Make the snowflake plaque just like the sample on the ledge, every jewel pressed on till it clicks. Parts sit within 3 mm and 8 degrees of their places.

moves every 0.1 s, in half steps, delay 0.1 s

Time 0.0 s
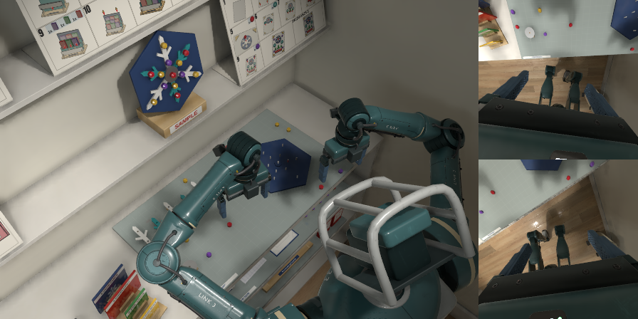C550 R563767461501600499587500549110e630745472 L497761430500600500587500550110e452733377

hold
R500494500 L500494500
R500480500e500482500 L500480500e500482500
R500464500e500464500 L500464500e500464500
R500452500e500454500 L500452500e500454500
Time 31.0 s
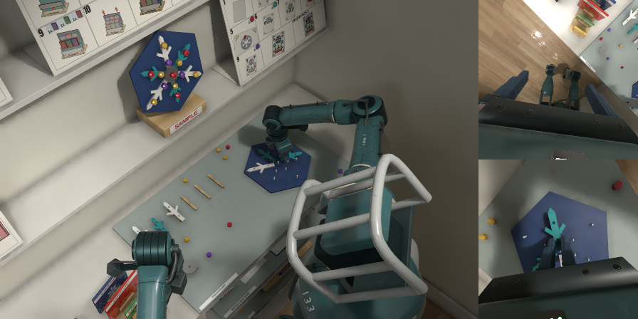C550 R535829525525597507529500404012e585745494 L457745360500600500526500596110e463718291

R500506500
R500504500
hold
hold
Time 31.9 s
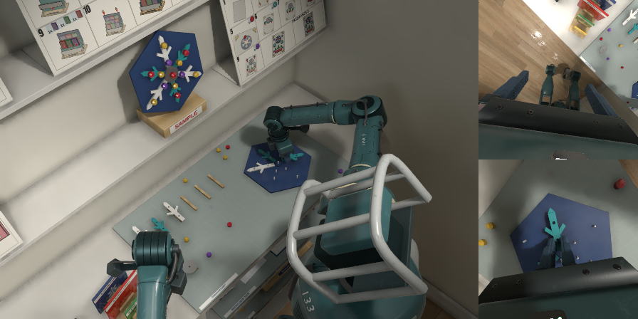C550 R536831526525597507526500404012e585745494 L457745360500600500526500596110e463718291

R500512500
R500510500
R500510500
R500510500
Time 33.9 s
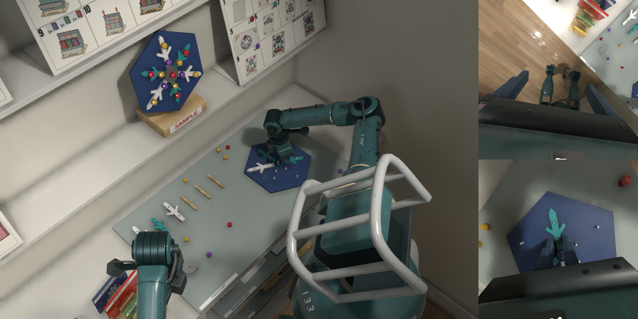C550 R536833526525597507526500404018e584746495 L457745360500600500526500596110e463718291

R472478484500482500500
R450490469500466500513
R426498453500448500500
R407500444500438500500
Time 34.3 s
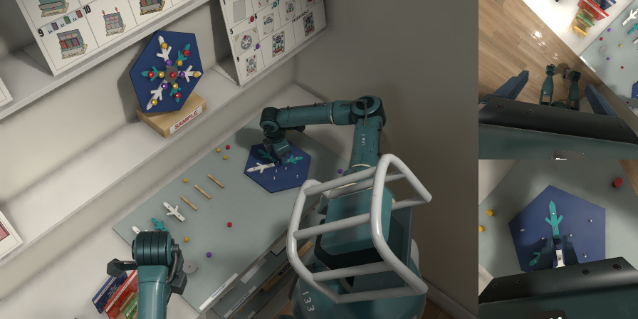C550 R530828522524597510539500408018e583745495 L457745360500600500526500596110e463718291

R398500437500432500500
R398500437500432500500e440522508
R401500438500432500500
R399500439502432499500
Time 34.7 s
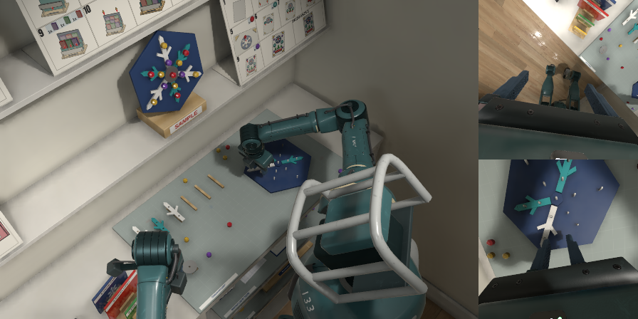C550 R510828509516597520578500437031e572751496 L457745360500600500526500596110e463718291

R401502438502432499500
R398500437500434500500
R398498437498434501500
R401498438501432502500
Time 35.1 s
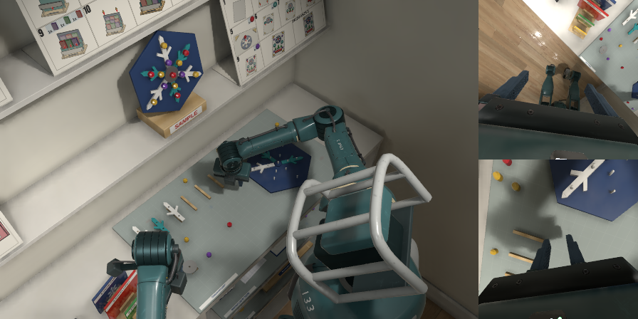C550 R491828497507596526597499477031e557756496 L457745360500600500526500596110e463718291

R401500438501432502500
R399500439500432500500
R399500439500434500500e428504475
R405502440500436500500
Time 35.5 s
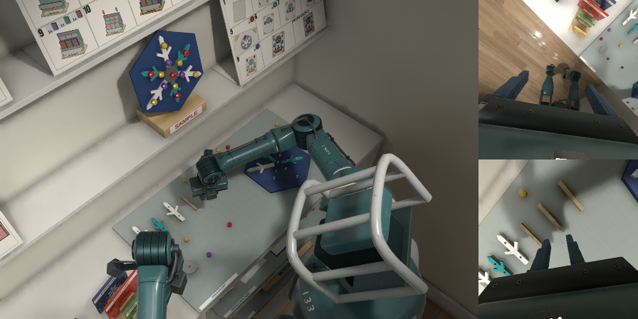C550 R467828482492597525595500533031e541760491 L457745360500600500526500596110e463718291

R420506450500444500500
R437514460500456500500
R461518477499474503500
R482516490499488503500
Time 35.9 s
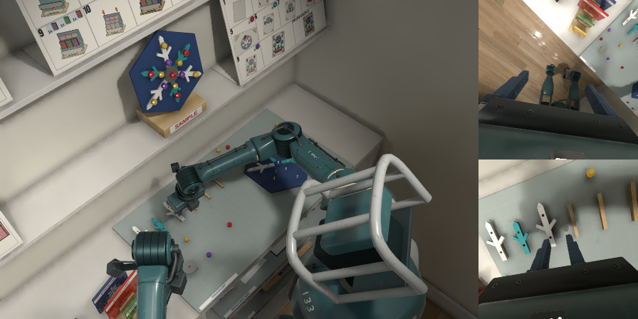C550 R449829471483597519573499568031e528762485 L457745360500600500526500596110e463718291

R496510498
R499506498
R500502500500500500500
hold
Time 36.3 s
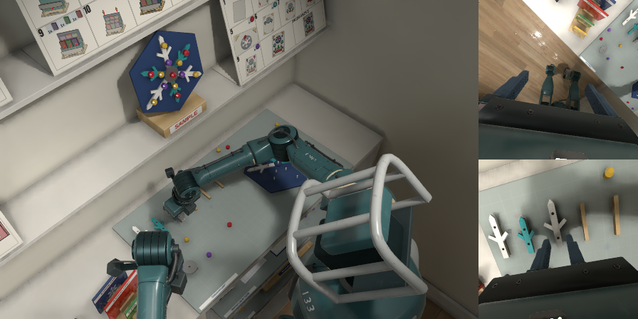C550 R447832469481597518570500572031e527763484 L457745360500600500526500596110e463718291

hold
R500500500
hold
R500506500
R501510502500500500493
R501514502
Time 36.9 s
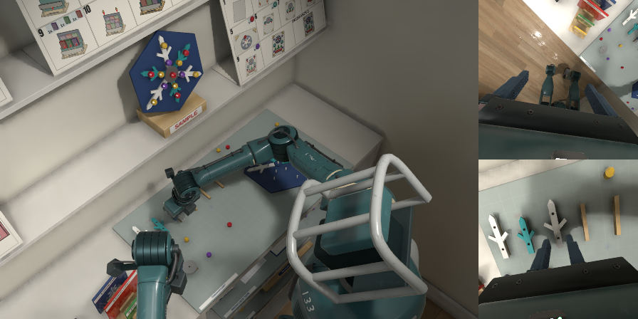C550 R447832469481597518570500572031e526763484 L457745360500600500526500596110e463718291

R500516500
R501514497
R499508498
hold
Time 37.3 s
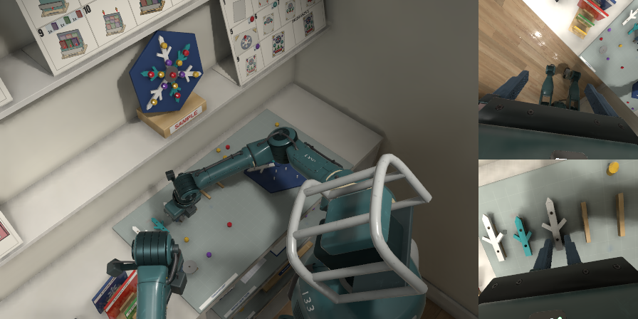C550 R447835469481597518570500572024e526765484 L457745360500600500526500596110e463718291

hold
R500500500500500500476
hold
hold
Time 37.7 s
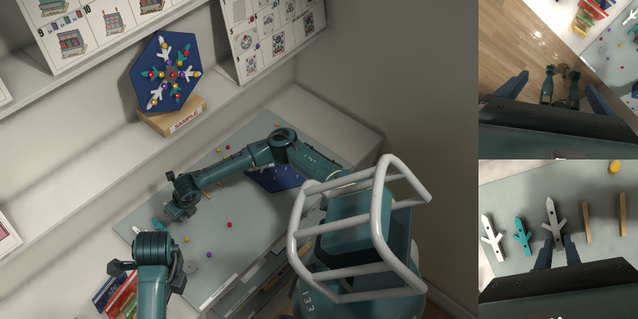C550 R447836469481597518569500572019e526765483 L457745360500600500526500596110e463718291

hold
hold
hold
R500486500
R503470501
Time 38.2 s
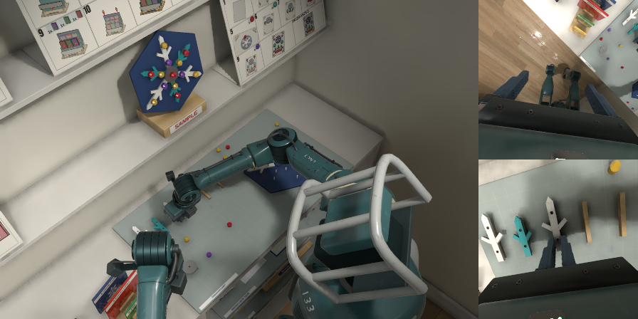C550 R447836469481597518570500572012e526765483 L457745360500600500526500596110e463718291

R510460508500504500500
R524464516500510500500
R549476536500518500500
R576490555500526500500
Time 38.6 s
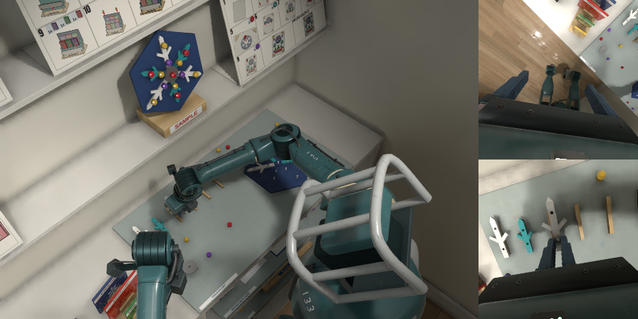C550 R449829471482597518572500570012e529762486 L457745360500600500526500596110e463718291

R592500566499532498500e581480536
R597502571499534498500
R598500572499536498500
R600502571500536500500
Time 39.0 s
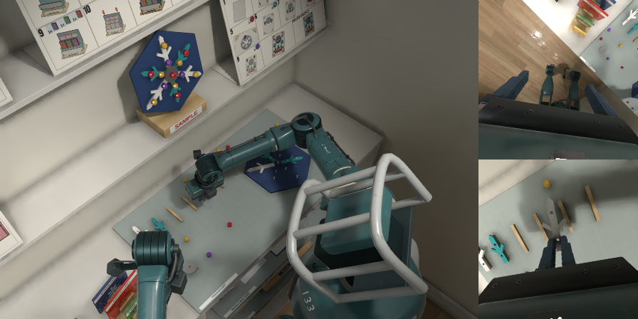C550 R467827484486597522585500552012e545758493 L457745360500600500526500596110e463718291

R597502571500536500500
R598502572500536500500
R598500572499534498500
R598500572499534498500
